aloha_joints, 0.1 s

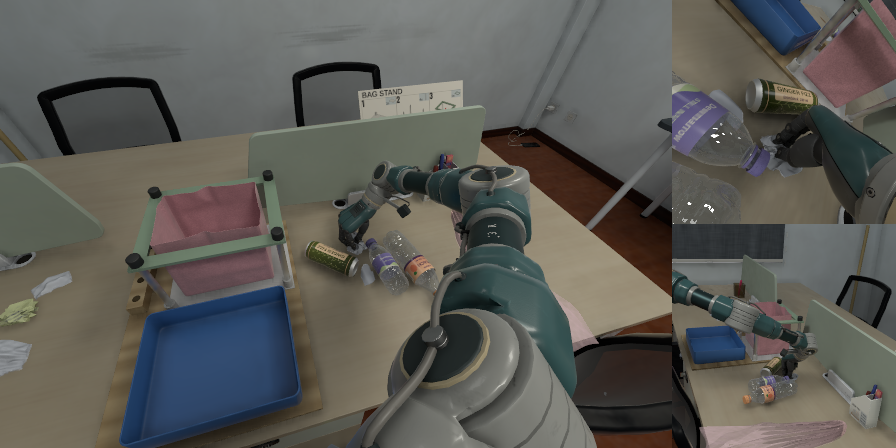R joints 41 76 -68 56 136 -67 -106, 421 -522 766, 1 0 -100, 42 91 0, 0, tips 14 39 126, 25 50 125, 7 52 126, -10 40 64, -21 39 57. Torso joints 680. Base. Head -50 45. Camera 104 -68 1404, 46 -54 -71, -76 -64 0
[0.723, 1.318, -1.184, 0.981, 2.368, -1.171, -1.850, 0.00, 0.014, 0.039, 0.126, 0.025, 0.050, 0.125, 0.007, 0.052, 0.126, -0.010, 0.040, 0.064, -0.021, 0.039, 0.057, 0.680, 0.000, 0.000, 0.000, -0.870, 0.785]

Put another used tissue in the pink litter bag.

[0.734, 1.341, -1.177, 1.013, 2.358, -1.177, -1.825, 0.00, 0.017, 0.060, 0.118, 0.021, 0.040, 0.122, 0.006, 0.042, 0.121, -0.010, 0.040, 0.061, -0.020, 0.040, 0.055, 0.680, 0.000, 0.000, 0.000, -0.869, 0.786]
